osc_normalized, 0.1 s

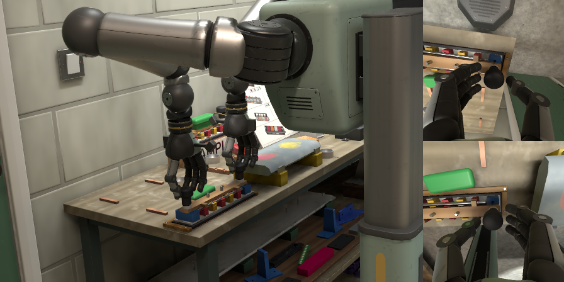R 389 -114 97, 1 1 -100, 2 -100 -1, 46, tips 0 -33 145, 23 30 146, 0 31 147, -23 30 147. L 391 118 97, 0 -1 -100, -5 100 -1, 46, tips 0 33 145, 23 -30 147, 0 -31 147, -23 -30 147. Base. Camera -568 1221 585, 60 -76 -25, -79 -60 -6

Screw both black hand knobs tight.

[0.001, 0.006, -0.001, 0.008, -0.011, 0.333, 0.28, 0.000, 0.000, 0.000, 0.000, 0.000, 0.000, 0.000, 0.000, 0.000, 0.000, 0.000, 0.000, 0.001, -0.003, 0.001, 0.002, -0.003, 0.331, 0.28, 0.000, 0.000, 0.000, 0.000, 0.000, 0.000, 0.000, 0.000, 0.000, 0.000, 0.000, 0.000, 0.000, 0.000, 0.000]
